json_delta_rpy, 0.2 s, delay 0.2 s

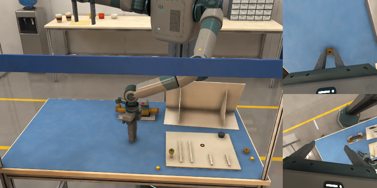R 384 -436 519, 0 0 -100, 0 100 0, 128. L 633 79 19, 0 0 -100, -99 -16 0, 28. Base. Camera 1619 788 889, -74 -49 -45, -55 83 0

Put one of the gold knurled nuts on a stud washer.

{"left": {"position": {"x": 0.0, "y": -0.4, "z": 10.0}, "grip": 0.17}}
